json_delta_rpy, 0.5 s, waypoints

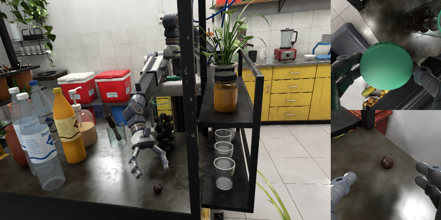R 845 -76 939, 68 40 -61, 62 -75 21, 91, tips 0 -55 145, 12 53 146, -12 54 146. L 472 -30 1172, 12 -7 -99, 76 -63 14, 68, tips 0 44 145, 12 -41 147, -12 -41 147. Camera 1443 102 1404, -91 -17 -37, -14 99 -9

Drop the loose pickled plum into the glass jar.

{"right": {"position": {"x": 27.7, "y": 14.8, "z": -24.6}, "grip": 0.46, "thumb": {"thumb_x": 0.0, "thumb_y": 12.4, "thumb_z": 0.0}, "index": {"index_x": 0.0, "index_y": -23.1, "index_z": 0.0}, "middle": {"middle_x": 0.0, "middle_y": -23.1, "middle_z": 0.0}}, "left": {"position": {"x": 0.2, "y": 0.0, "z": -0.1}, "grip": 0.42, "thumb": {"thumb_x": 0.0, "thumb_y": -32.4, "thumb_z": -7.7}, "index": {"index_x": 0.0, "index_y": 26.6, "index_z": -5.0}, "middle": {"middle_x": 0.0, "middle_y": 26.6, "middle_z": -5.0}}}
